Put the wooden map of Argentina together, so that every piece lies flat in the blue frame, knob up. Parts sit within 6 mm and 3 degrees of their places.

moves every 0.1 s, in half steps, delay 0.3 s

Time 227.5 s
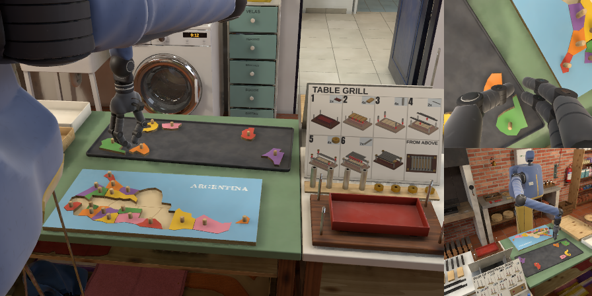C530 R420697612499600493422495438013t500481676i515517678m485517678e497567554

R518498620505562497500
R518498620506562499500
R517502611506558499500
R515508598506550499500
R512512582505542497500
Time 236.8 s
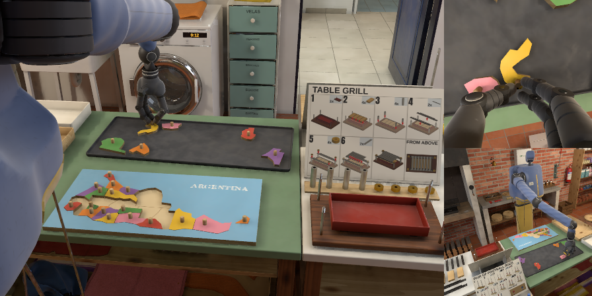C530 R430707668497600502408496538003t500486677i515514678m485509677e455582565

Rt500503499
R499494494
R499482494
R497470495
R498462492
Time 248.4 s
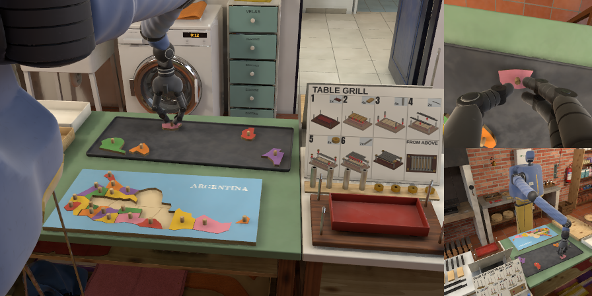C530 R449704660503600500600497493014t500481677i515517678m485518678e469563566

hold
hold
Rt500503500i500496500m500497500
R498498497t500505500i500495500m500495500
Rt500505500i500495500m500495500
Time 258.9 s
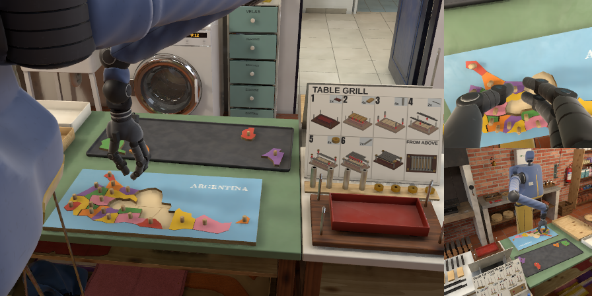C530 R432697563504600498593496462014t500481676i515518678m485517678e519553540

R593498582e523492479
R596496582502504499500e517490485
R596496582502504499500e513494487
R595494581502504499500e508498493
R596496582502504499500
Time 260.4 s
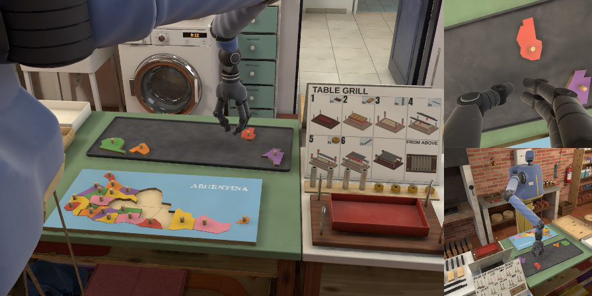C530 R511698630502600497589497454014t500481676i515518678m485517678e520555539

R514508512
R506504506502502499500
hold
hold
hold
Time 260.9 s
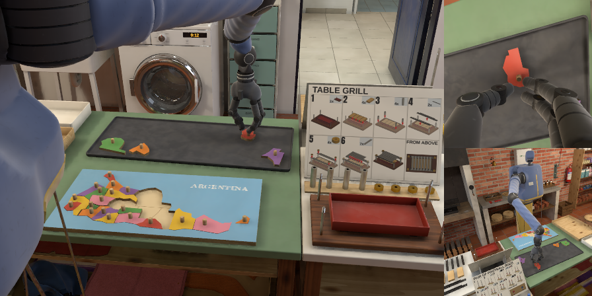C530 R520702638503600498588496453014t500481676i515518678m485517678e515561543

hold
hold
R498494497
hold
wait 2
R499508498500498500500
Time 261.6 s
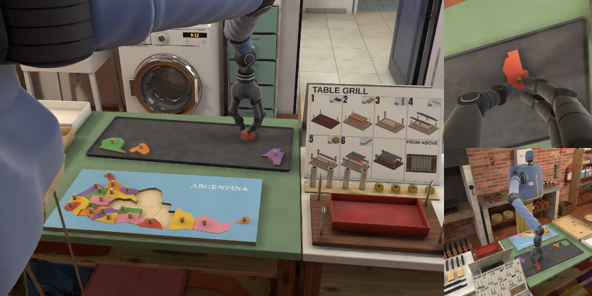C530 R520702638503600498588496452014t500481676i515518678m485517678e515560542

R501520497
R501524495
R500518496
R498508497
hold
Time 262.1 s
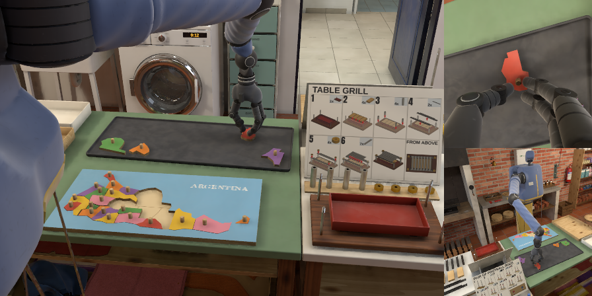C530 R521706638503600498588496453014t500481676i515518678m485517678e514563543

hold
Rt500504500i500495500m500496500
Rt500505500m500495500
Rt500505500i500494500m500495500
Rt500505500i500494500m500495500
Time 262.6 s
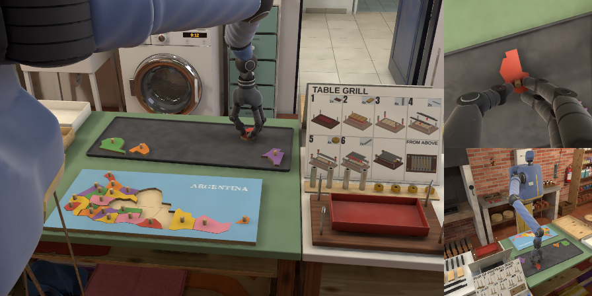C530 R521707638503600498588496453012t500482677i515517678m485517678e514564543

Rt500499500i500499500m500495500
Ri500500499m500495500
Rt500504498i500495498m500499499
Rt500507498i500494498m500499499
hold
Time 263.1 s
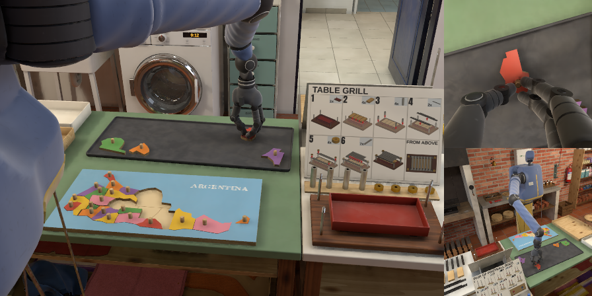C530 R521707638503600498588496453004t500484677i515513679m485509678e514564543

hold
Rt500504499
hold
hold
R498484497
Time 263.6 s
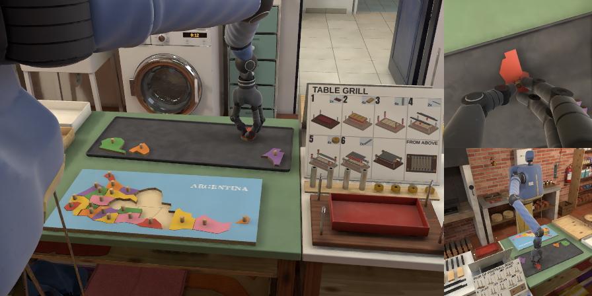C530 R521707638503600498588496453002t500487677i515513679m485508677e514564543

R498470497
R495460496
R491458489
R480464479500506500500
R466474467500514500500
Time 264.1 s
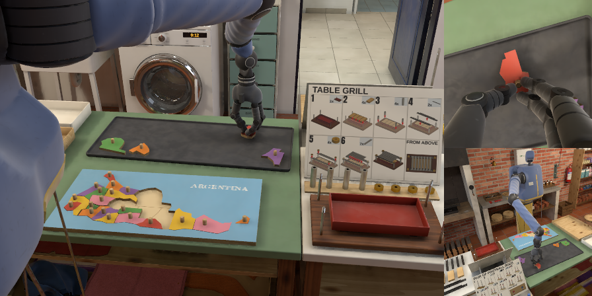C530 R520703638503600498588496453002t500487677i515513679m485508677e516561542

R446484446500524500500
R428486431503532501500
R415490416503538501500
R405494408504542502500
R400496404502544503500
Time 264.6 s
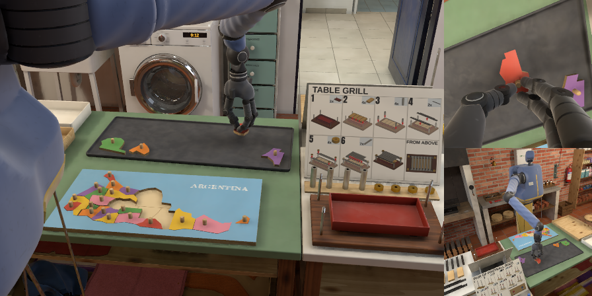C530 R509697627503600499579497439002t500487677i515513679m485508677e527556533

R400498404502544503500e529514466
R401500405502544503500e523514472
R399500405503544505500e520522474
R400498404501544506500e514524480
R400496404501544506500e508524486
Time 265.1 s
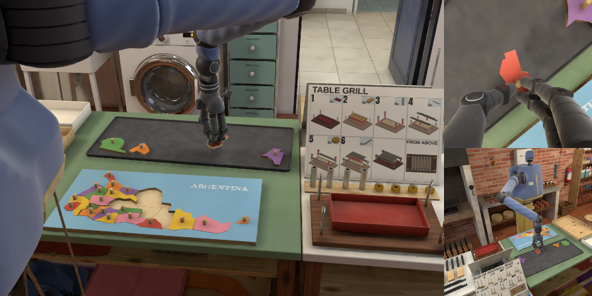C530 R483696602502600503548501412002t500487677i515513679m485508677e537558522

R399500402503544505500e504526491
R399500402503546505500e500528496
R399500402501546506500e495526503
R401498405501544506500
R400498404501544506500
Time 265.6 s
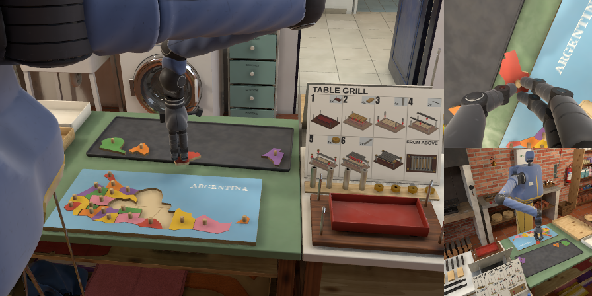C530 R457696576500600506508506401002t500487677i515513679m485508677e539564519

R401498405501542506500
R409500410501540506500e470532527
R417502419503536505500e461532533
R433502435502530503500e465532528
R448504448500524504500e470526520
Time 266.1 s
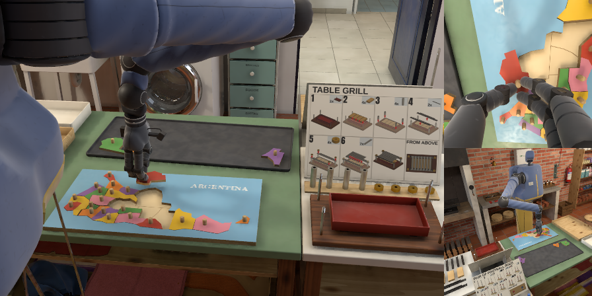C530 R431696551498599510468509406001t500487677i515513679m485508677e532572525

R461504463500516504500
R473502474499510503500
R484504484
R492506491500502500500
R497510495500502500500
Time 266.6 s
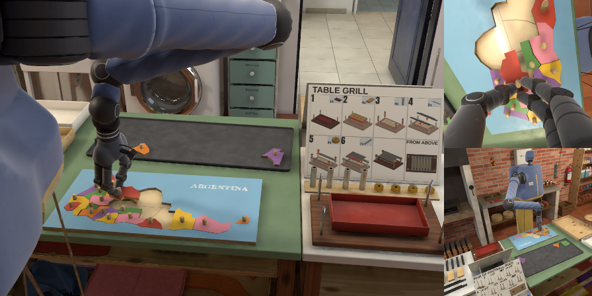C530 R418698539496599512449509414001t500487677i515513679m485508677e523579532

R499512498
R497510499
R496504498
R496500498
hold
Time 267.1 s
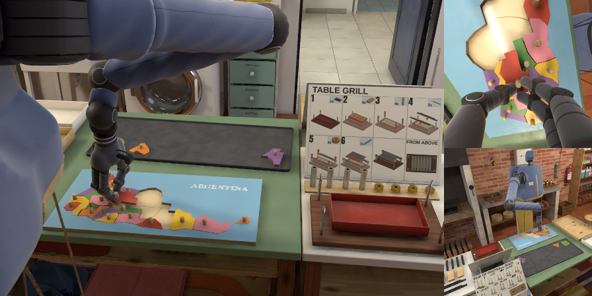C530 R417701538496599512448508415001t500487677i515513679m485508677e522581532

R499498498
hold
hold
hold
hold
R497498499
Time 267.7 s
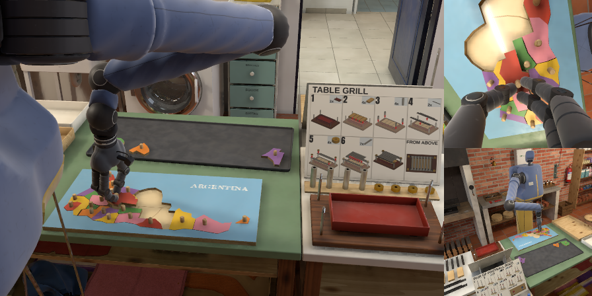C530 R417701538496599512448508415001t500487677i515513679m485508677e523581532

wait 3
R496506500501498497500
R494512501500498493500
R496512500
R497508499
R499502494
R500498493500498500500
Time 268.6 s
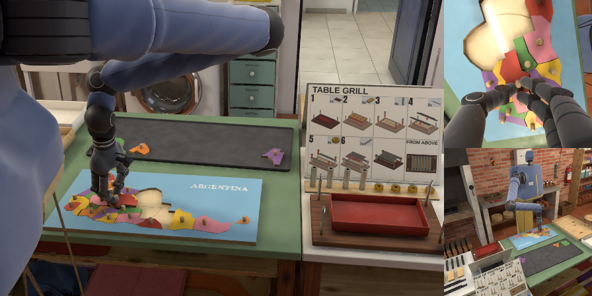C530 R417704538499599512449510414001t500487677i515513679m485508677e519583534

R501502497493498500500
R497504502487500498500
R494506506485500498500
R497506507484500496500
R498506504486500497500
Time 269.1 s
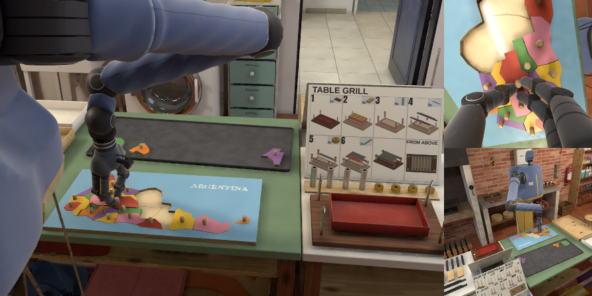C530 R417705538499600507450506414001t500487677i515513679m485508677e519583534

R498504501490500499500
hold
R499498498
hold
hold
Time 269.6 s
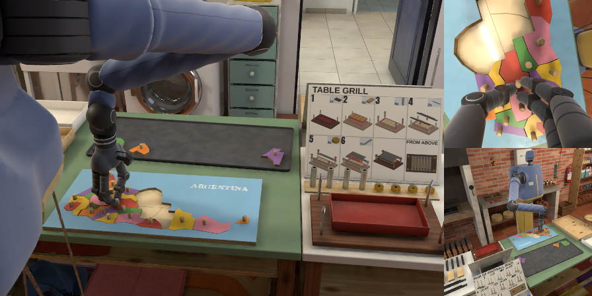C530 R417707539501600496450497413001t500487677i515513679m485508677e516583537

Rt500502499i500497499
Rt500499500i500499500
Rt500498500i500502500m500502500
Rt500497500i500503500m500503500
Rt500496500i500504500m500505500
Rt500495500i500504499m500507500
Rt500495500i500502499
Rm500504501
Rm500502501
